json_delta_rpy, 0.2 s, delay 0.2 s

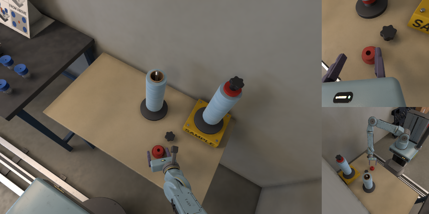R 528 -137 823, 66 56 -50, 66 -75 3, 72. Camera 304 -171 1648, 43 18 -88, 50 -86 7

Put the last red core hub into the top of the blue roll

{"arm": {"position": {"x": -1.7, "y": -2.1, "z": -2.5}, "rotation": {"roll": 0.6, "pitch": -0.5, "yaw": -0.5}}}
